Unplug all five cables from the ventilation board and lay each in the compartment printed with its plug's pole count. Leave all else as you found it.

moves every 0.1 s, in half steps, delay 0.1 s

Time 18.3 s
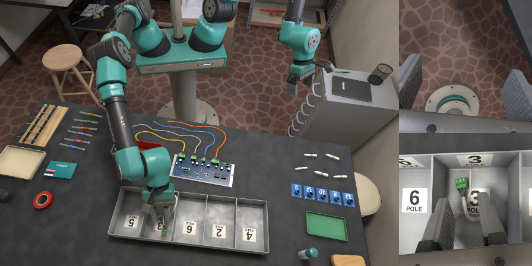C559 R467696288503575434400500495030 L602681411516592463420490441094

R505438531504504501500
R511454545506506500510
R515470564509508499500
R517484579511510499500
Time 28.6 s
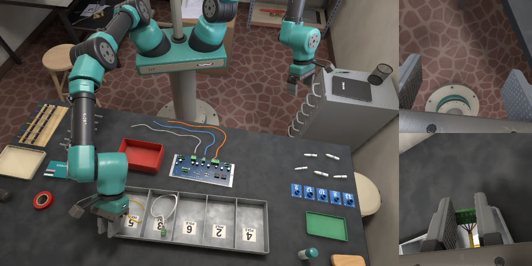C559 R432684275489566426408521533024 L602681411516592463420490441094

R523540526513496511500
R522540530516494509500
R517544533518494508500
R511546531521496507500
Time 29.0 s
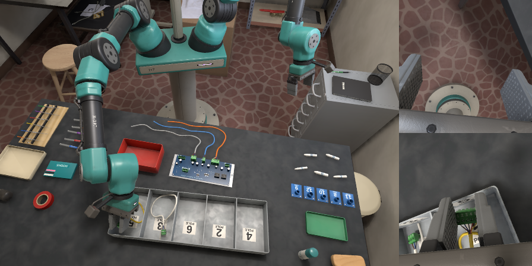C559 R436692280486572432406511531024 L602681411516592463420490441094

R505548529521494507500
R502546526520494504500
R498538518516496503500
R498524512512496502500
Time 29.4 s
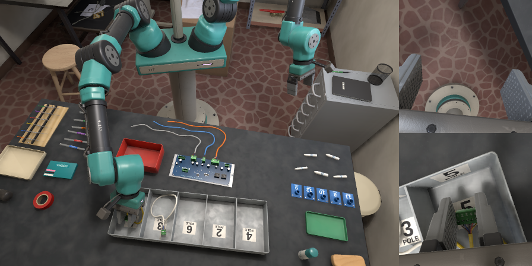C559 R438702287485581443404503528024 L602681411516592463420490441094

R500512506508498501500
hold
hold
hold
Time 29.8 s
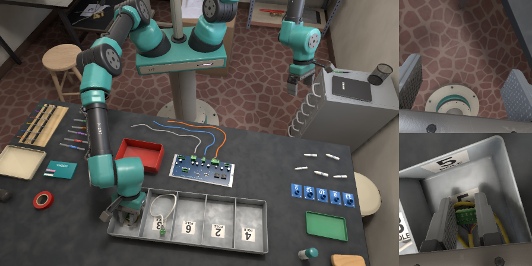C559 R438706288486584448404500527024 L602681411516592463420490441094

R500500500
R500500500500500500511
hold
hold
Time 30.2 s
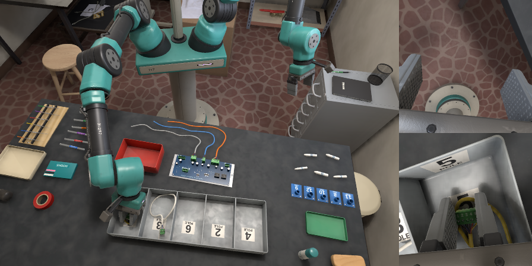C559 R438706288486584448404500527027 L602681411516592463420490441094

hold
hold
hold
R499492502 L491500495500502500460
R499482502 L479500487500504500460
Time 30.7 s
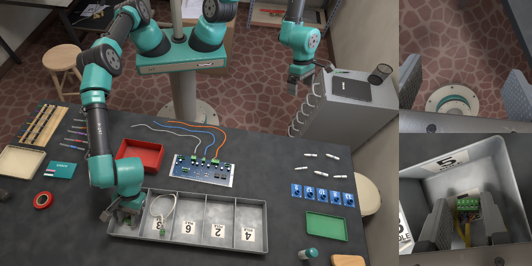C559 R438706288486584448404500527035 L602681411516592463420490441094

R501466504 L460500474499508497460
R502454507 L444500465499512497460
R499436510 L426500455499518497460
R496432518 L412500446499520497500
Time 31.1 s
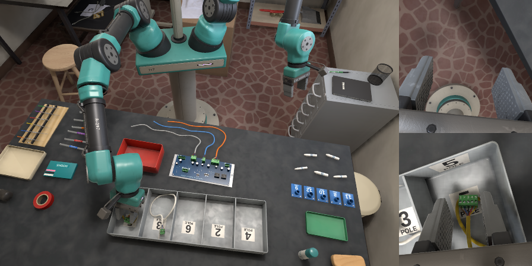C559 R438699289486584448404500527035 L595681406515591462417491445066

R490434532 L409498443499520497500
R483442545500502500500 L409498443499522497500
R474450561 L407498443497522497500
R468462574500502500500 L409500443496520499500
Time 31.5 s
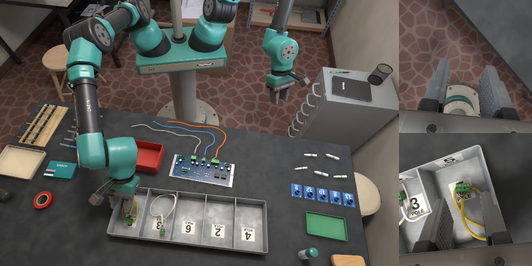C559 R436685296485584447404500527035 L575681394511591459409493459035

R460466584500504500500 L405498442498522499500
R459470588500504500500 L407498443499522497500
R458470591 L405498442497522497500
R460470592500504500500 L405498442497522497500
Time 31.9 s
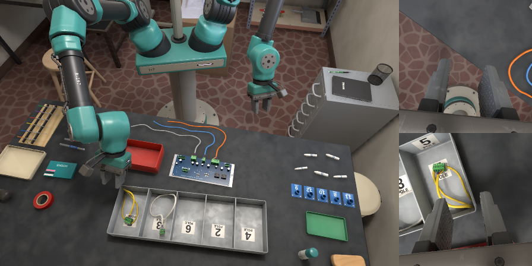C559 R428677313484583447404500529035 L555681382506590456404494474035

R459472590 L407498443499522497500
R459472590502504501500 L409498443499522497500
R457472589502504501500 L409500443497520497500
R459472590500504500500 L407498443497520497500
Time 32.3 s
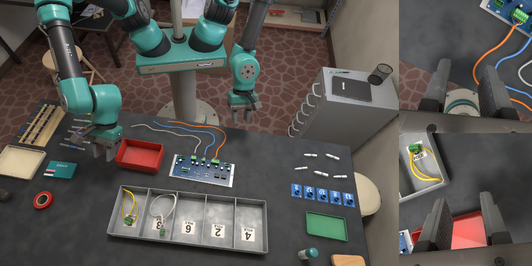C559 R419671333483583447405500532035 L534681369500589455401496491035

R459472588 L407498443497522497500
R460472584500502500500 L407498443497522497500
R466478573500504500500 L411502444499520497500
R472482560 L412504446499518497500
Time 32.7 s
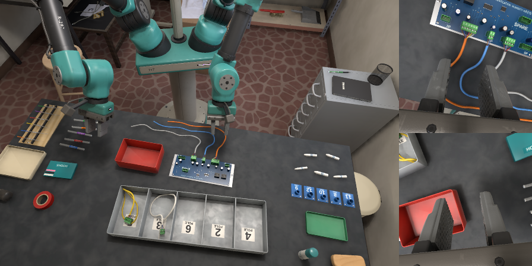C559 R411665353482583447406501533035 L514680357495588453400498506035

R481488540 L424514455499514497500
R486492525 L435524460498510499500
R494496511 L451532469498506499500
L467534479498504499500
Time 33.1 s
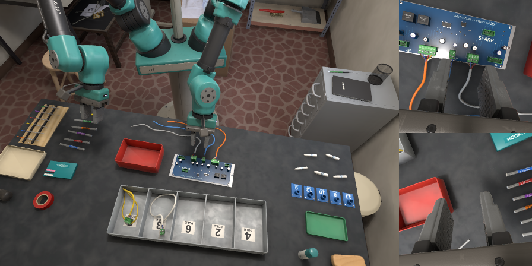C559 R406662362481583447406501535035 L497684347491588454402500518035

L482526486
L490516493
hold
L500502500
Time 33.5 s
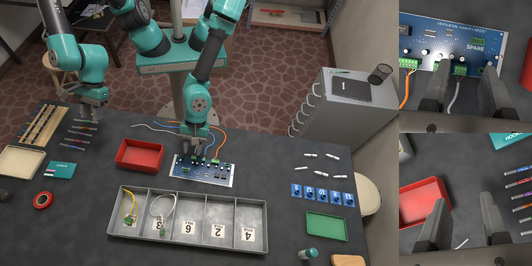C559 R406662363481583447406500535035 L492689343491588453402500519035

hold
L500500500
L500500500
L500506500
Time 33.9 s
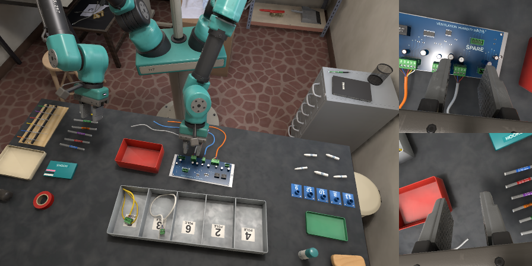C559 R406662363481583447406500535035 L492690343491588453402500519035

L500516500
L501530498
L503540499
L503546499500498500500
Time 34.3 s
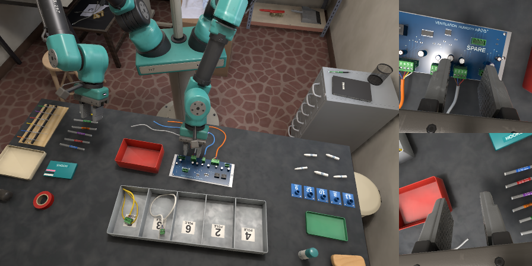C559 R406662363481583447406500535035 L492694343491588453402500519035

L501542498
L501540498
L502530501
L500522500
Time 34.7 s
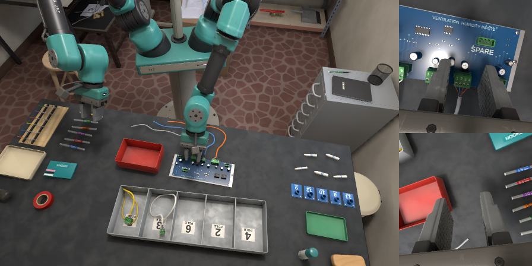C559 R406662363481583447406500535035 L492703343491588453402500518035

L500512500
L500504500
hold
hold
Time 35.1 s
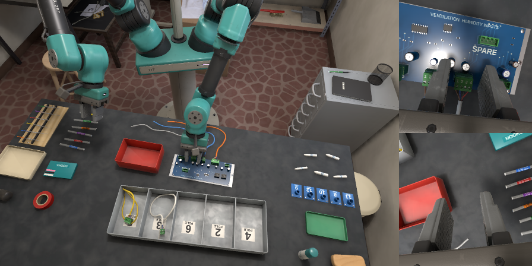C559 R406662363481583447406500535035 L492705343491588453402500518035

L500500500500500500465
hold
hold
hold
L500500500
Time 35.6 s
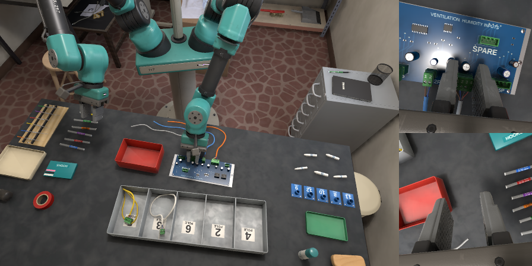C559 R406662363481583447406500535035 L492705343491588453402500518020

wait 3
L500498500
L500494500
L500488500
L500478500
L503460499496498501500
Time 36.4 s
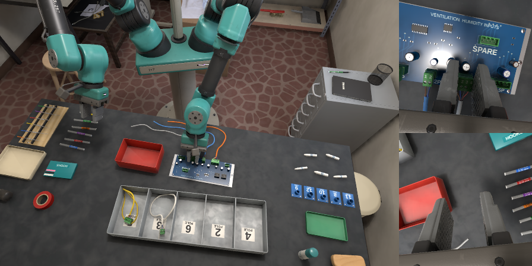C559 R406662363481583447406500535035 L492705343491588453402500518019

L506442496492496499500
L509432492488494498500
L510426489486492498500
L513412485482490498500
